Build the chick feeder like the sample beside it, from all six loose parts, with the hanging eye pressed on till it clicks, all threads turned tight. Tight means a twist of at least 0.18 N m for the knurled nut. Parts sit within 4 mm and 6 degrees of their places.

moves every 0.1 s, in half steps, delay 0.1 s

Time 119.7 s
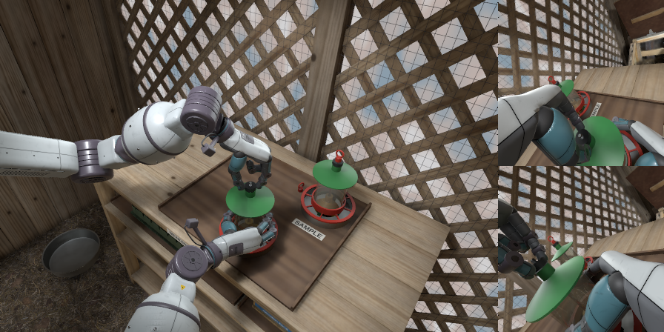C540 R500679410515530594599500484091t522504653i529618657m507614655e435666254 L502648413500600500402500481014t521468653i524421656m509444587e384654442

Lt497488498i503513497
Lt496488498i504514497
Lt495487498i505515496
Lt495485498i506515496
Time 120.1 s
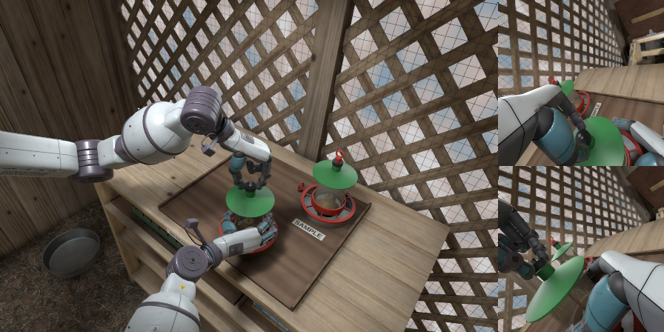C540 R500679410515530594599500484091t522504653i529618657m507614655e435666254 L502648413500600500402500481013t517467653i527422656m509444587e384654442

Lt496484498i505516496
Lt498484498i503516496
Lt500485499i500516497
Lt496497500i503504500
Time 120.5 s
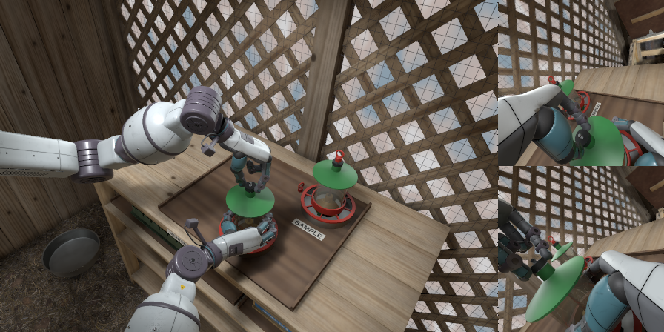C540 R500679410515530594599500484091t522504653i529618657m507614655e435666254 L502648413500600500402500481003t506460653i538429656m509444587e384654442

Lt496500500i504501500
Lt495502500i504498499
Lt498503500i501497499
Lt505507500i495493500
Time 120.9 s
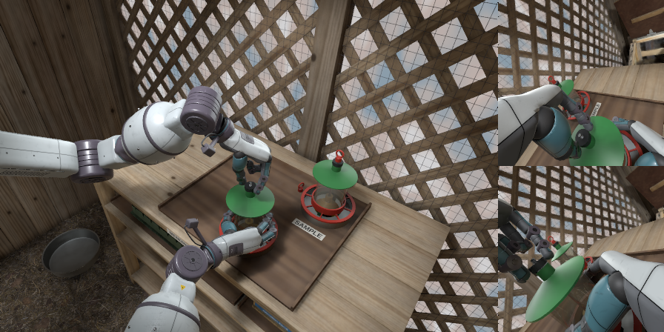C540 R500679410515530594599500484091t522504653i529618657m507614655e435666254 L502649414500600500402500481005t501461653i543429655m509444587e384654442

Lt513510500i488490500
Lt517509500i484491500
Lt514505500i487496500
Lt508497499i493504499
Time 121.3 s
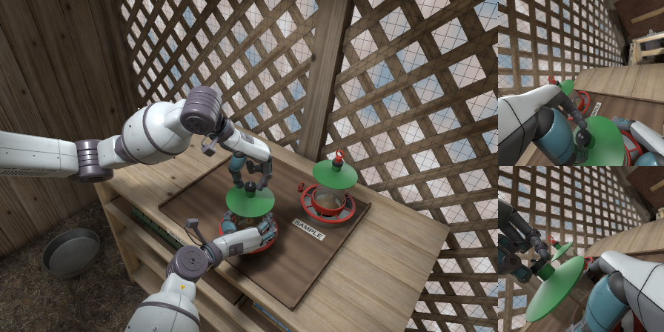C540 R500679410515530594599500484091t522504653i529618657m507614655e435666254 L502649413500600501402500481019t518471653i526418655m509444587e384654442

Lt504490498i498511498
Lt502486498i501514498
Lt499489498
Lt498489498i503512497
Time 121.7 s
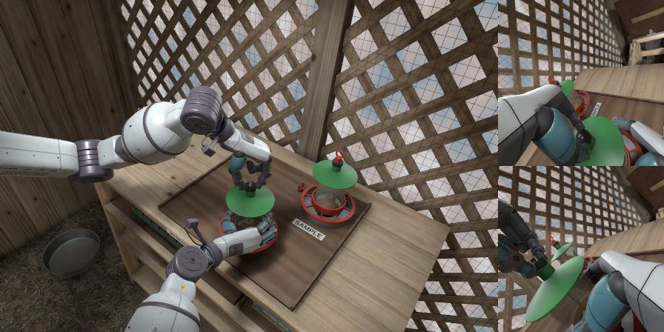C540 R500679410515530594599500484091t522504653i529618657m507614655e435666254 L502648413500600501402500481013t521467653i524422656m509444587e384654442

Lt496489498i504513497
Lt496488498i506513496
Lt496487498i506514496
Lt496485498i505515496
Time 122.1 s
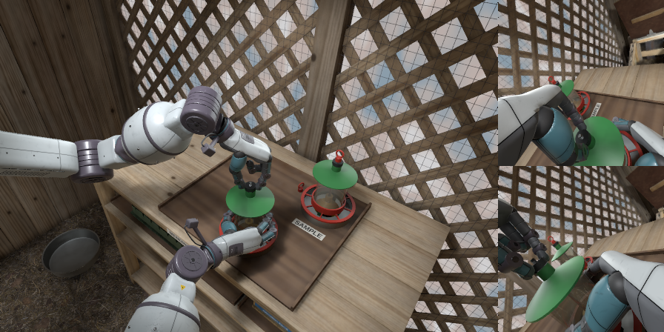C540 R500679410515530594599500484091t522504653i529618657m507614655e435666254 L502648413500600500402500481011t515466653i529424656m509444587e384654442

Lt497485499i503515497
Lt499485499i501515497
Lt501486499i499514497
Lt496498500i503502500
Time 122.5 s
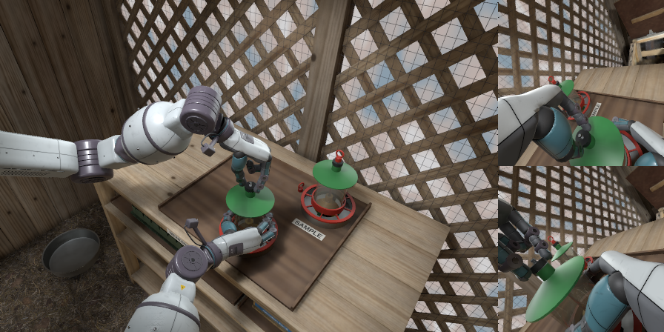C540 R500679410515530594599500484091t522504653i529618657m507614655e435666254 L501648413500600500402500481003t506460653i538430656m509444587e384654442

Lt495501500i505499500
Lt496503499i504497499
L502504501t502506499i499494499
Lt510510500i491491500
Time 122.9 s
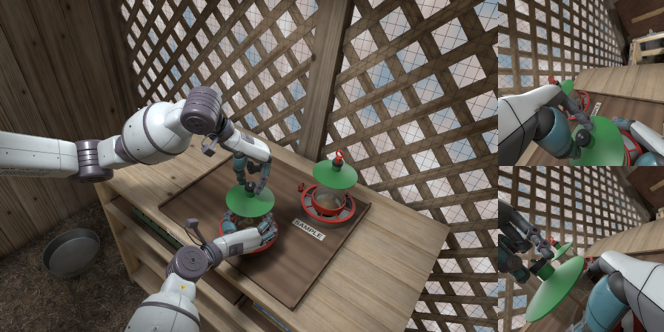C540 R500679410515530594599500484091t522504653i529618657m507614655e435667254 L502649413500600500402500481004t501461653i543429656m509444587e384654442

Lt516510500i484490500
Lt516508500i485493500
Lt510500499i490501499
Lt506492499i497509499
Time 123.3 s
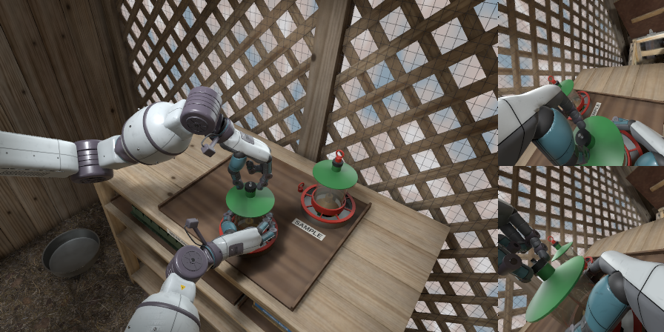C540 R500679410515530594599500484091t522504653i529618657m507614655e435666254 L502649413500600500402500481020t519471653i526418655m509444587e384654442

Lt503487498i500514498
Lt499488498i501513497
Lt498489498i502512497
Lt497489498i504512497
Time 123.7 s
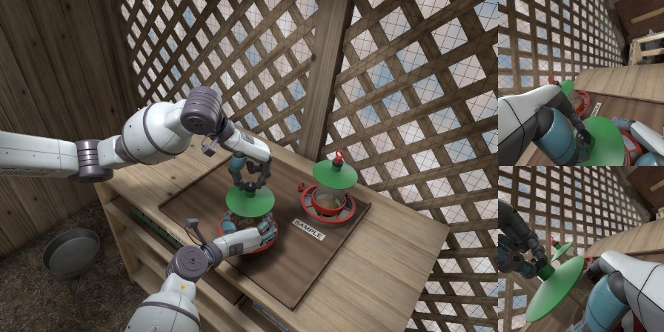C540 R500679410515530594599500484091t522504653i529618657m507614655e435666254 L502649413500600500402500481013t520467653i524423656m509444587e384654442

Lt496488498i505513497
Lt495487498i506514496
Lt495486498i505515496
Lt496485498i504515496
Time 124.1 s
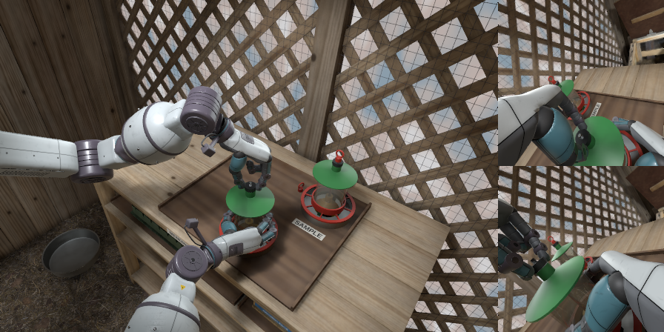C540 R500679410515530594599500484091t522504653i529618657m507614655e435666254 L502649413500600500402500481011t513465653i532424656m509444587e384654442

Lt498484499i502516497
Lt500484499i500515497
Lt496496500i503504500
Lt495499499i504500499
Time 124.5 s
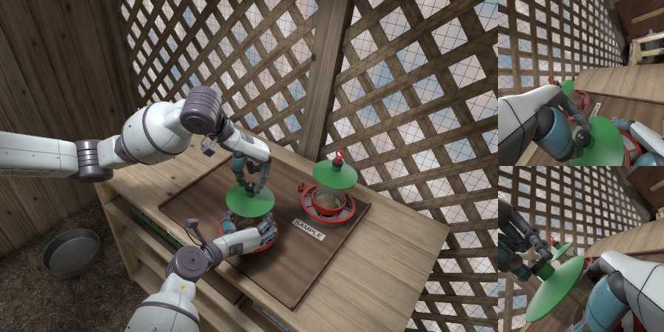C540 R500679410515530594599500484091t522504653i529618657m507614655e435666254 L501648413500600500402500481003t505460653i539430656m509444587e384654442

Lt495501499i504499499
Lt499504500i501496500
Lt507508500i494492500
L500500500t515510500i487490500
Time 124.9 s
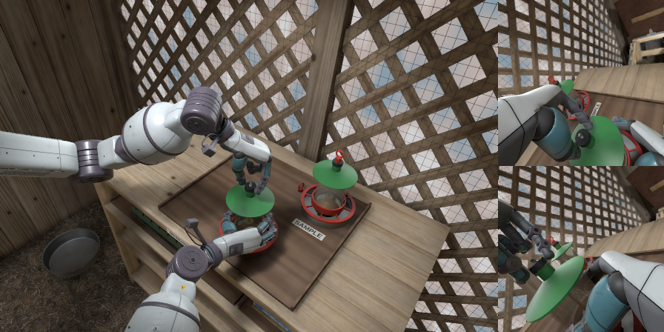C540 R500679410515530594599500484091t522504653i529618657m507614655e435666254 L502649414500600500402500481009t503464653i541426656m509444587e384654442

Lt518509500i484492500
Lt513503500i488498500
Lt507495499i494506499
Lt503488499i499512498
